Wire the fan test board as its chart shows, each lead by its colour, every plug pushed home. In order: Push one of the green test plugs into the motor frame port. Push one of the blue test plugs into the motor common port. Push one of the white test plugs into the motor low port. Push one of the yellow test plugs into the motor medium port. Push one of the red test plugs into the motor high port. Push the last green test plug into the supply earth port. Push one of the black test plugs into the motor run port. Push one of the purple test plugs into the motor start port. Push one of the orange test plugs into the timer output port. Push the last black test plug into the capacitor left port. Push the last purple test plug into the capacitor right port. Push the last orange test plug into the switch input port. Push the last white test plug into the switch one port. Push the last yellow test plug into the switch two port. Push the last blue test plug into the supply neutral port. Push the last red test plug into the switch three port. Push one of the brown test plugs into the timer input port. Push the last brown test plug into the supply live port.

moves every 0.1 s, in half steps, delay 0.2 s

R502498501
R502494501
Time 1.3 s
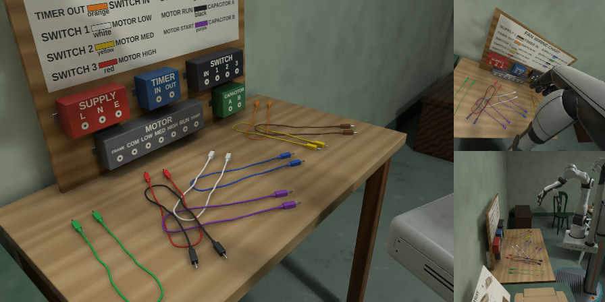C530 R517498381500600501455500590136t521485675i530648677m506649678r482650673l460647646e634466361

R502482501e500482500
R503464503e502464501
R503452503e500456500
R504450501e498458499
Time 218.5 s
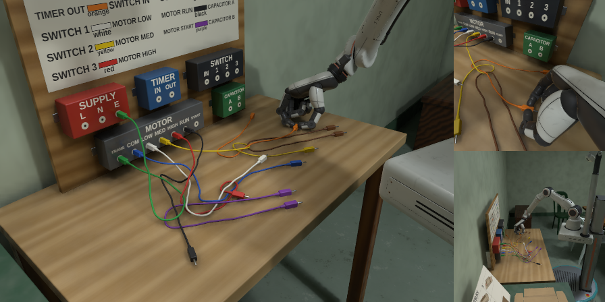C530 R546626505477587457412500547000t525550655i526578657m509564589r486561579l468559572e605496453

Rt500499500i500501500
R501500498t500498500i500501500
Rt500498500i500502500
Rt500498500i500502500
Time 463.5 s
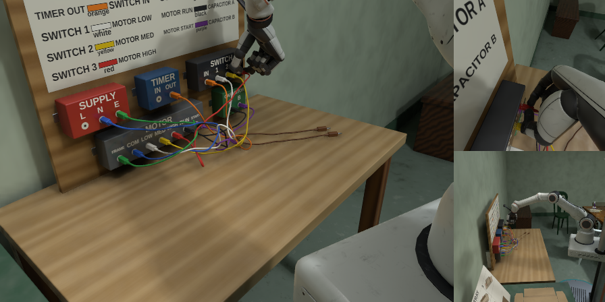C530 R505588520451586511568530567000t523552654i526579656m510564589r485561579l469559572e549491394

hold
R490496503t503510496i502489495
R495498502t500499500i500499500
Ri500501500
R496498501500500500500t501498500i500502500
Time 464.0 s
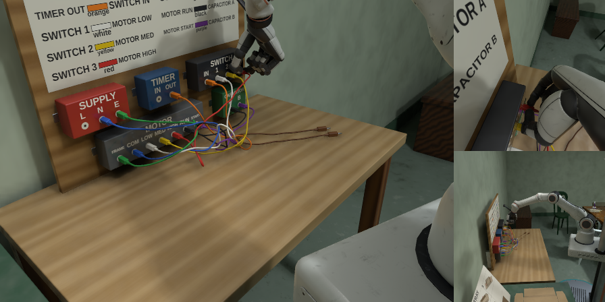C530 R505587520451586511568530567000t522551654i526580657m510564589r485561579l469559572e549491394

Rt501498500i500502500
Rt500497500i500502500
Rt501494500i499508499m500498506r500500504l501498505
Rt501496500m499497510r500498505
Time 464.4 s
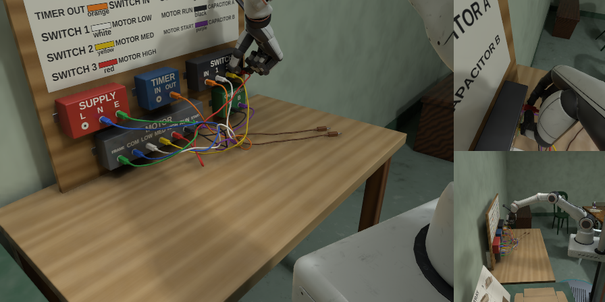C530 R504588520451586511568530567004t523548654i526583657m510564590r485561579l469559572e549492394

R504492495i499504500m499498511r500497510l501497508
R509484493t501499501m499500508l500499505
R518476489m500500503r500500505l500500504
R525474483m500500503r500500503l501500502
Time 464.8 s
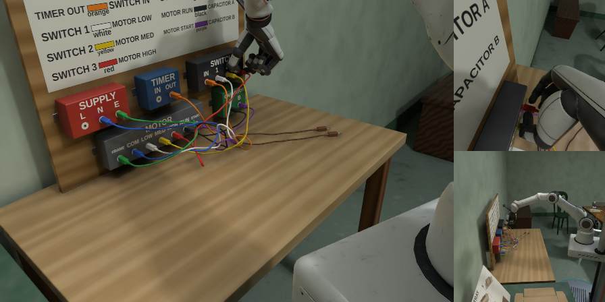C530 R505586520451586511568530567010t524544654i525590657m509561601r486558589l469556580e549490394

R528474480m500500503r500500503l501500502
R526476479l501500502
R515486486r500499502l500500502
Rm500501501
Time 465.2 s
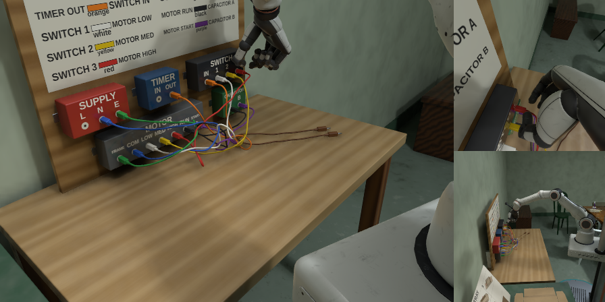C530 R511581516451586511568530567010t524544655i525590657m509561605r486558593l470556583e552483390

Rl501499501
hold
R503496497
R513492486498506499500
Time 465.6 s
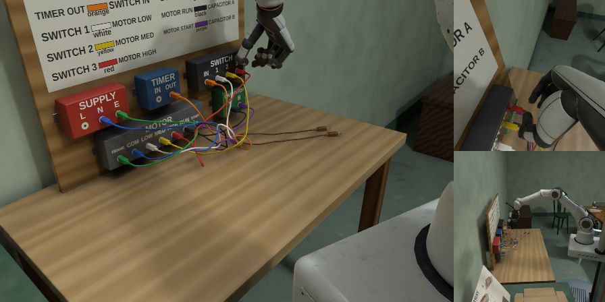C530 R511581516451586511568530567010t524544655i525590657m509562605r486557594l470555585e552483390

R527488471494514498500
R540488459492520497500
R547496449491524497500
R554506442489526496500
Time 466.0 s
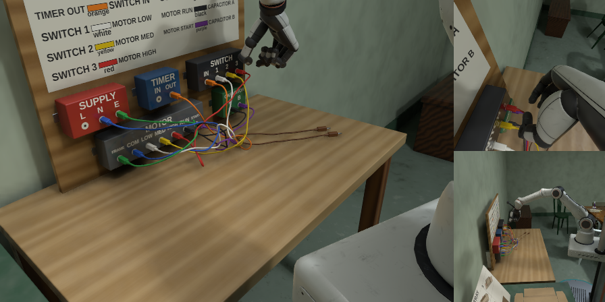C530 R518579509453587513575532557010t524544655i525590657m509562605r486557594l470555585e554478386

R558514437487530495500
R561522434487532494500
R559528434487532494500
R560530432486532493500
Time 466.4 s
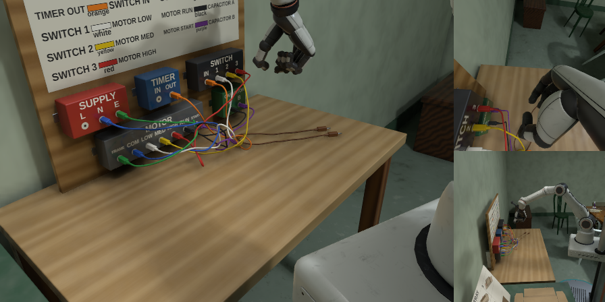C530 R529582498458589516586533540010t524544655i525590657m509562605r486557594l470555585e556471380

R562528430486532493500
R562524430487532494500
R562522430488532492500
R556518435490530492500
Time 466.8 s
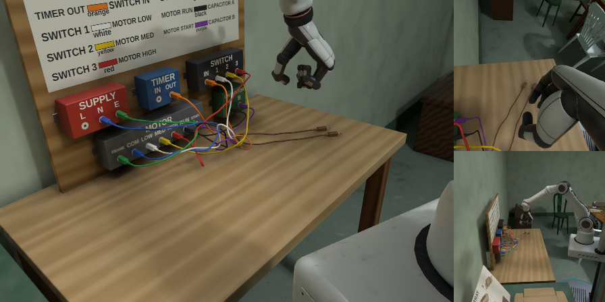C530 R542588484466592518594531515010t524544655i525590657m509562605r486557594l470555585e558468376

R547514442492524493500
R539510454491520495500
R529508466493516496500
R517506481
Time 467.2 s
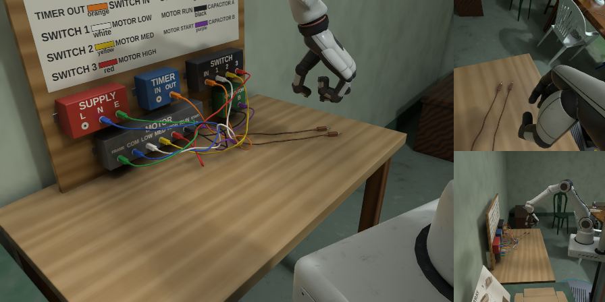C530 R553591472473595519596528496010t524544655i525590657m509562605r486557594l470555585e560465373

hold
hold
hold
B502496500
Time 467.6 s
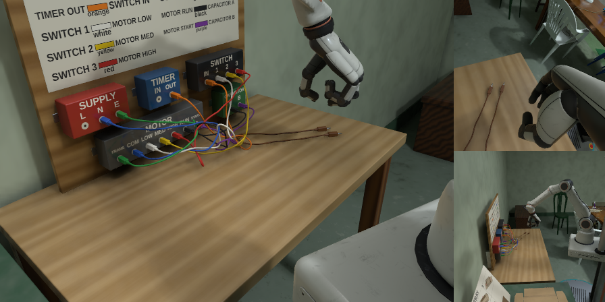C530 R555592470475595518596526492010t524544655i525590657m509562605r486557594l470555585e560465373

B507485500
B514471500
B520460500
B522457500
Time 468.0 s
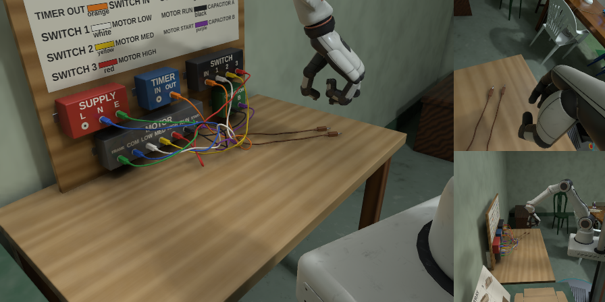C530 R559592475476595518596526492010t524544655i525590657m509562605r486557594l470555585e564465379

B519462499
B513474499
B505489500
hold
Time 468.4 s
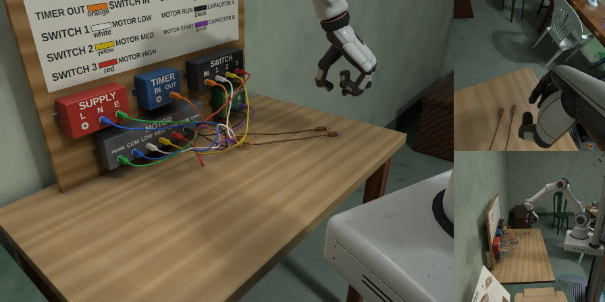C530 R571592491475595517596527492010t524544655i525590657m509562605r486557594l470555585e575465393

hold
hold
hold
hold
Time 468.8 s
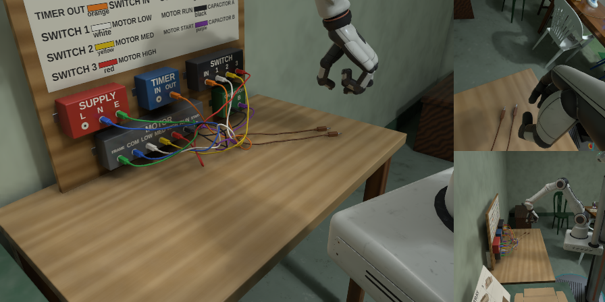C530 R570592490476595518596526492010t524544655i525590657m509562605r486557594l470555585e575465393

hold
R496498501501506496500
R490500503503514492500
R485502507502522488500
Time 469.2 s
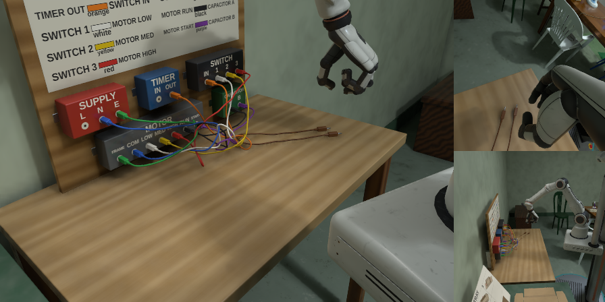C530 R570592491478596519596525489010t524544655i525590657m509562605r486557594l470555585e574465394

R483502507503528486500
R480504508503530484500
R478506507506532483500
R476510509506532483500
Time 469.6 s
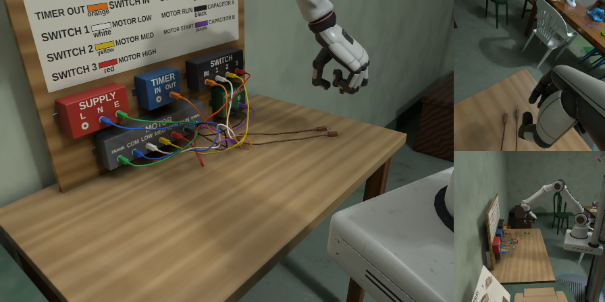C530 R567592493491597524595516472010t524544655i525589657m509562605r486557594l470555585e569471399

R476518509506532483500
R478532509507532481500
R477544511508532482500
R475556510508532482500
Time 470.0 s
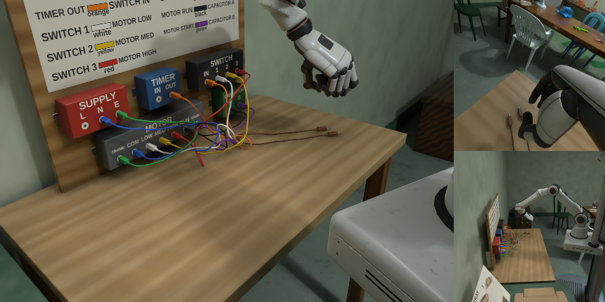C530 R563596495510595529587506450010t524544655i525589657m509562605r486557594l470555585e561482407

R477560511508530484500
R478558509510528484500
R479552505511524487500
R483542500510520491500
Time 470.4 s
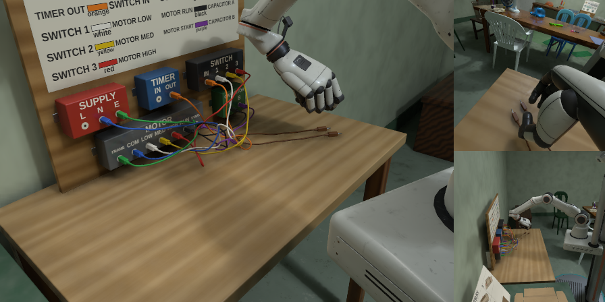C530 R558609498532590530571498430010t524544655i525589657m509562605r486557594l470555585e553503416

R489530501506514494500
R496514501
hold
R501498498502500501500
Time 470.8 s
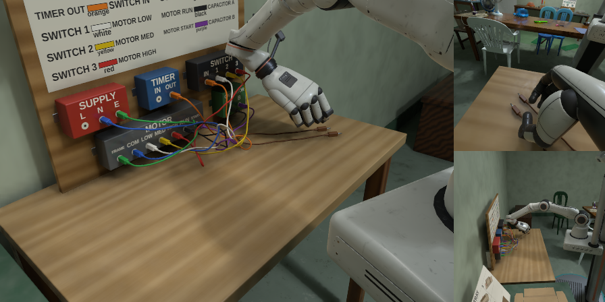C530 R556615498539587530564498423010t524544655i525589657m509562605r486557594l470555585e549516419

hold
hold
R515506505500498500500t500498500i500502500
R530514512
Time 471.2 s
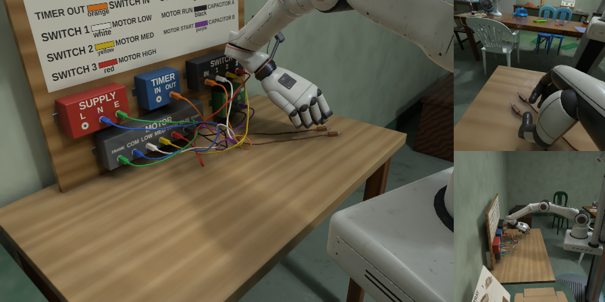C530 R556615498539587531564498424010t524544655i525590657m509562605r486557594l470555585e549516419

R535524516
R530528517
R523530514
R512528508
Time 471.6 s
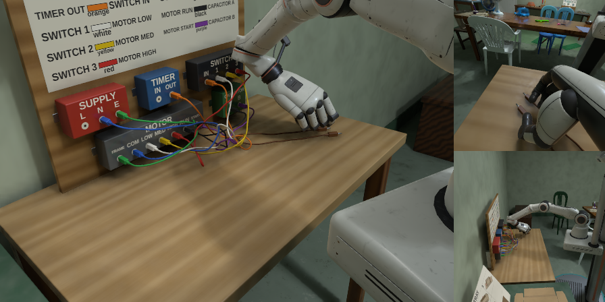C530 R563621502539587530565498424013t524542655i525591657m509562606r486557594l470555585e552520421

R504518506
R501506504
R496500507
R494498506
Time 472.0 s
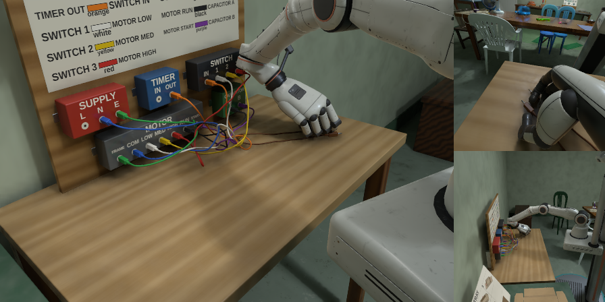C530 R564624504539587531565498424013t524542655i525591657m509562606r486557594l470555585e553525422

R493498508
R494500506
R497506503
R499510502
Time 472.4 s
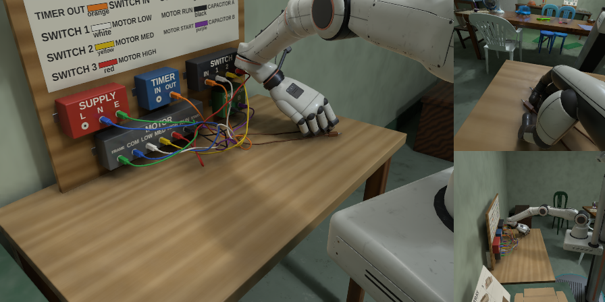C530 R562624505539587531565498424013t524542655i525591657m509562606r486557594l470555585e552529423

R500510500
R501508498
hold
hold
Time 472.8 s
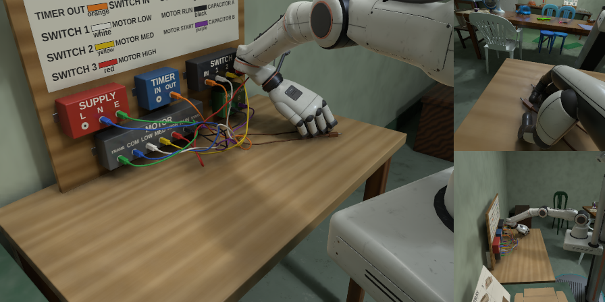C530 R562626506539587531565498424013t525542654i525591657m509562606r486557594l470555585e552532423

R501498496
R499494496i499500500
R491492489
R483494481
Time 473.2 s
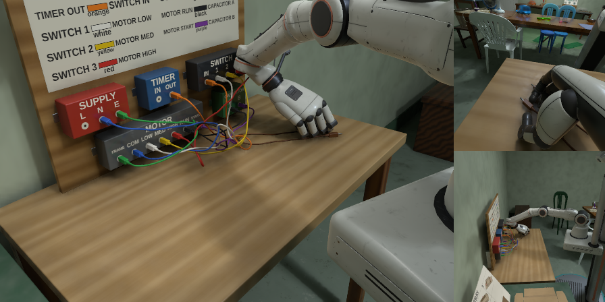C530 R562626506538587531565498424013t525542655i525591657m509562606r486557594l470555585e552531423

R486500485
R496506494
R503506499
R503504499
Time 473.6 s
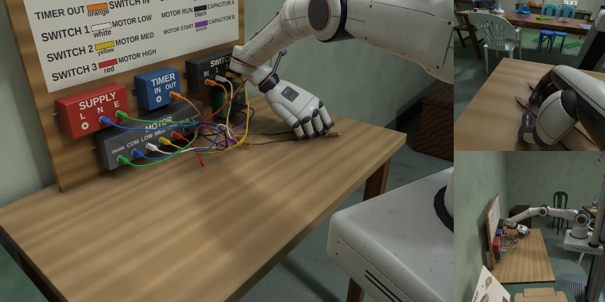C530 R559626503539587531565498424013t525542655i524591657m509562606r486557594l470555585e550529422

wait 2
R504504499t500505500i501495500
R506504500
hold
Ri500495500
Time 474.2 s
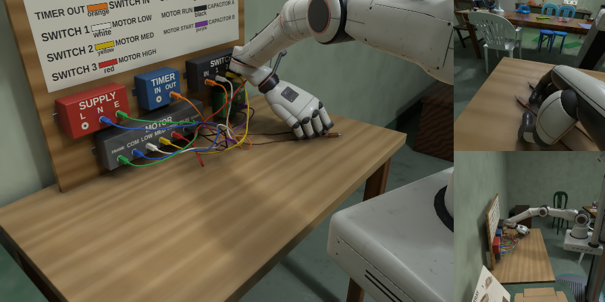C530 R559626504538587531565499424008t525546654i525588656m509562605r486557594l470555585e551529422

R505502498
Rt499502500i500495500
Rt499503500i500495500
hold
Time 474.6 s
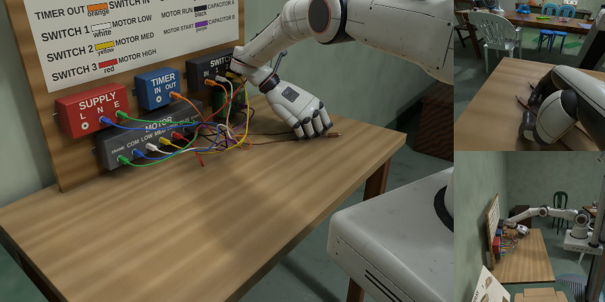C530 R559626504538587531565499424004t525547654i525583656m509562605r486557594l470555585e551529422

Rt499504500i500495500
Ri500495500
Rt500504501i501495500
Rt500504501i501495500
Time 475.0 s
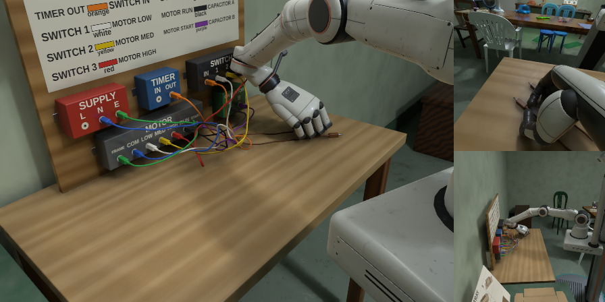C530 R560626504538587531565499424000t525551654i526577657m509562605r486557594l470555585e551529422

Ri500499500
Rt499500500i500499499
R503502497t500503498i501495497m500500498r500501498l500500499
R503500497m500500497r500501497l500501498
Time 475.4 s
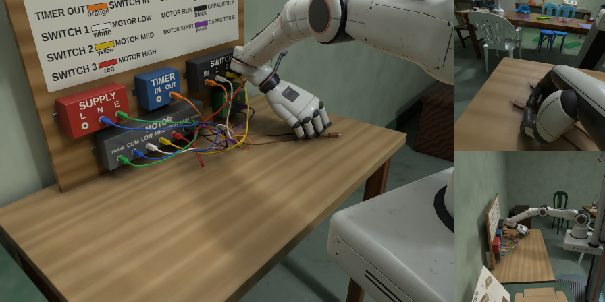C530 R559626504538587531565499424000t525553655i527575657m509562605r486557594l470555585e551529422

R503496497m500500497r500501497l500501497
R503494499m500500498r500500497
R503492499m500500498
R501494498m500500498r500500498l501500498
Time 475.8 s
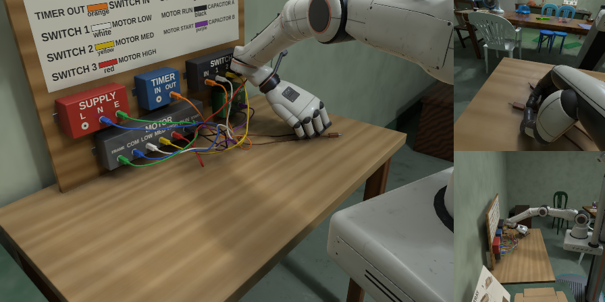C530 R560626504538587531565498424000t525553654i527574656m509562602r486557590l470556582e551529422

Rm500500498r500501498
Rm500500498
Rm500500498l500500499
R503496499r500500499
R503490499t499500499i499501499m500500501r500500501l500500501
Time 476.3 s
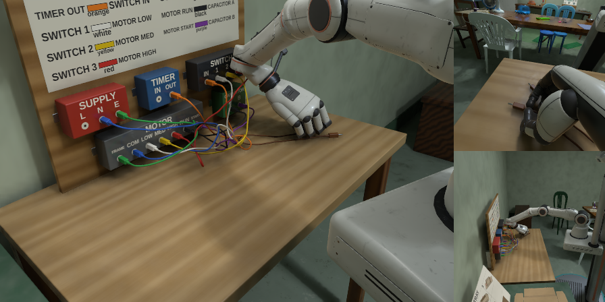C530 R560625504538587531565498424000t525553654i527574656m509562599r486558588l470556580e551529422

R501482498t499495500i498509500m500500503r500500503l500500502
R501474498t499491501i498514500m500499505l500500502
R501472496t500492501i499513501m500499505r500500503l500500502
R501482498i499507500m500500503r500500503l500500502
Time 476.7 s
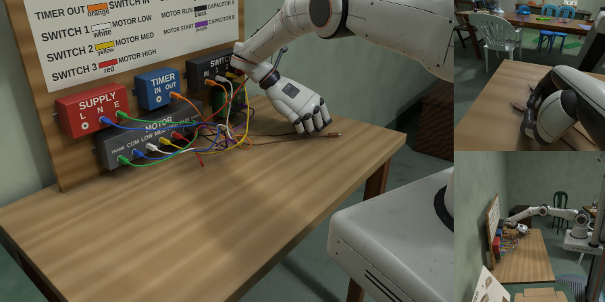C530 R560622504538587531565498424002t524549654i526582656m509562602r486558590l469556581e551526422

R501494498m500501502
R503500499500500500500r500499502l501499502
hold
hold
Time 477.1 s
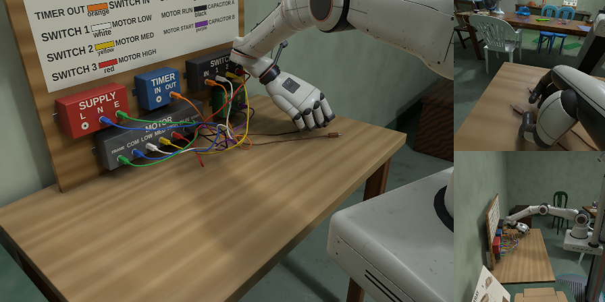C530 R560620504538587531565498424010t524544655i525590656m509562605r486557593l469556584e551524422

hold
Ri500499500
R504500501500496500500
R512504508500488500500
R517512512500486500500
R520518515500492500500
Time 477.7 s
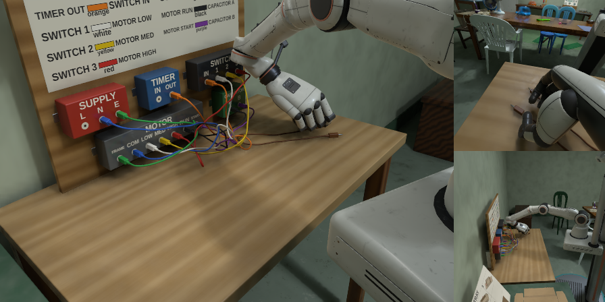C530 R561620505537587532568498427010t524544655i525589656m509562605r486557594l470555585e551523421

R517522512500496500500
R511520506
R504514501
R502506501
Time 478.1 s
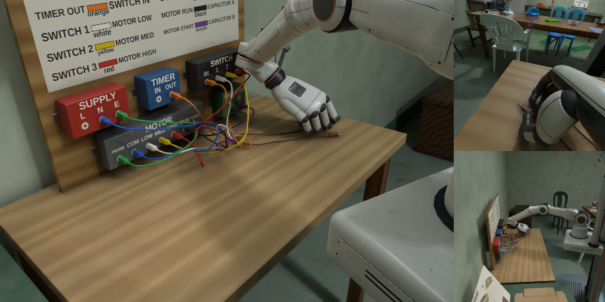C530 R564625508536587533571498430010t525544655i525589656m509562605r486557594l470555585e553526422

R501504498
hold
hold
Rt499501500i500498500
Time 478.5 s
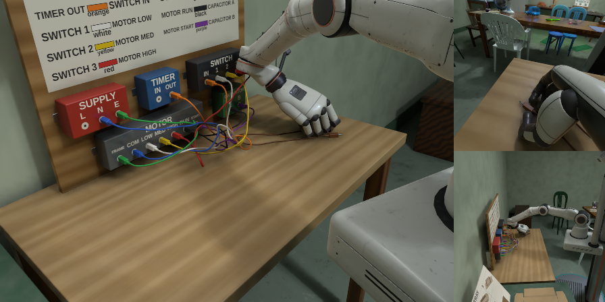C530 R564626508536587534571498430009t525545654i525589656m509562605r486557594l470555585e553527423

Rt499504500i500496500
hold
Ri500496501
Rt499502501i500496501
Rt499502500i500495500
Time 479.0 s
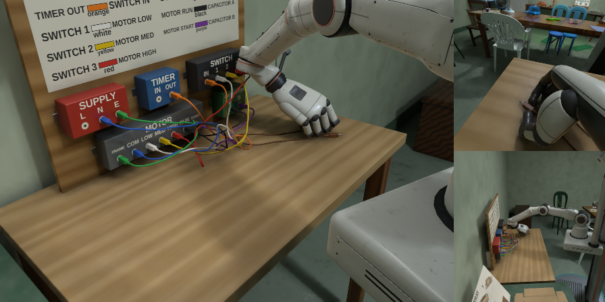C530 R564626508536587534571498430005t525548654i525586656m509562605r486557594l470555585e553527423

Rt500503500i501495500
Rt499499500i500499500
Rt500507497i501493496m500500498r500501498l500500498
Rt501515493i503485492m500499495r500500496l501500496
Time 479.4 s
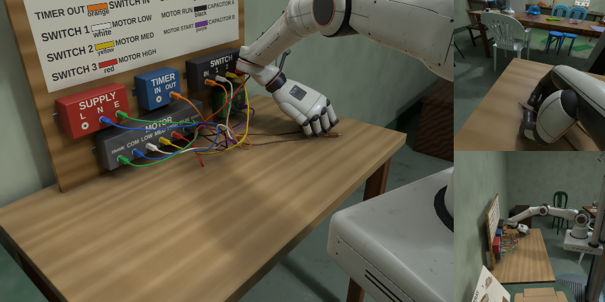C530 R564626508536587534571498430001t525549654i526581657m509562605r486557594l470555585e553527423

Rt502521490i504481488r500500496
Ri504481489m500500495r500500496l501501496
Rm500500495r500500496l501501496
Rm500500496r500500496
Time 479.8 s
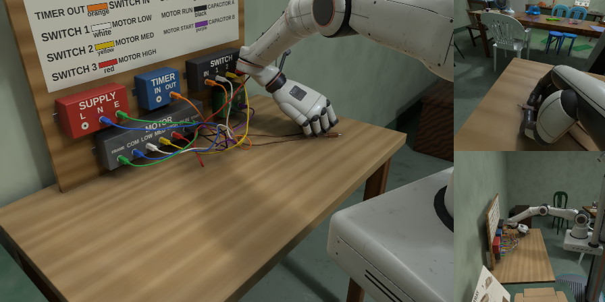C530 R564626508536587534571498430000t525551653i526579656m509561600r486557590l470556580e553527423

Rm500500496r499501496l500501497
Rm500500496r499501496l500501497
Rm500500496r500501496l500501497
Rm500501496r500501496l500501497
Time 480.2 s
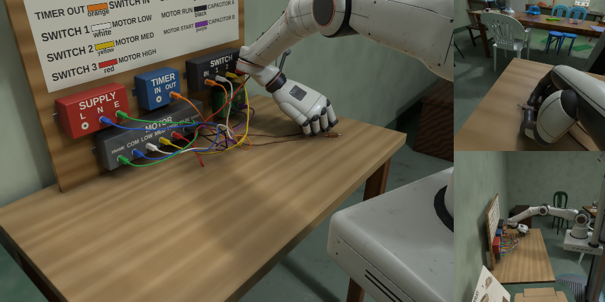C530 R564626508536587534571498430000t525551653i526579656m510562595r486557585l470557576e553527423

hold
R501500498m500502498r499502498l500501499
R501494498
R503486497
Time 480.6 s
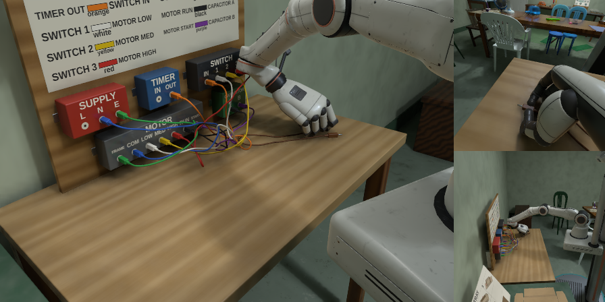C530 R564626508536587534571498430000t525551653i526579656m510563590r486559580l469559573e553527423

R503474499t502516493i503484491m500501499r500502498l500501499
R499466497t502512495i502488494m500501497l500501498
R494456487499494497500t502508497i502491496m500501498
R488444479498488495500i502491495
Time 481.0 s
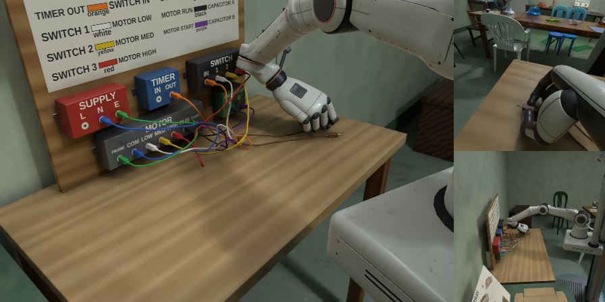C530 R564622508535587534571498430000t524552654i526579657m510565588r486561579l469560571e553523422

R481424470498484495500t502510496i502490494m500499501l501500501
R476412464496482492500t502512495i502488493
R473406457497478490500t502514494i503486492r499500501
R466408452497476490500t502516493i503484491m500500501
